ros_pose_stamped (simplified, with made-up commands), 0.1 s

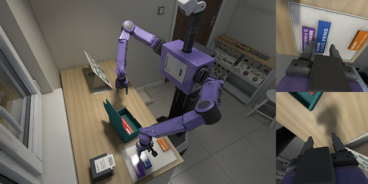R 442 -218 903, 0 0 -100, 81 -59 0, 64. L 541 265 820, 0 -1 -100, -99 12 0, 57. Base. Camera 812 597 1746, -39 -61 -69, -85 52 2
right_pose: {position: {x: 0.4419, y: -0.2176, z: 0.9025}, orientation: {x: -0.891, y: -0.454, z: -0.001, w: 0.000}}
right_gripper: {position: 0.0644}
left_pose: {position: {x: 0.5411, y: 0.2648, z: 0.8202}, orientation: {x: 0.663, y: -0.748, z: 0.003, w: 0.002}}
left_gripper: {position: 0.0572}
base: {forward: 0.0000, left: 0.0000, turn_left: 0.000}

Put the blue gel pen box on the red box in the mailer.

right_pose: {position: {x: 0.4418, y: -0.2182, z: 0.9023}, orientation: {x: -0.891, y: -0.454, z: -0.001, w: 0.000}}
left_pose: {position: {x: 0.5366, y: 0.2275, z: 0.7940}, orientation: {x: 0.667, y: -0.745, z: -0.001, w: -0.002}}
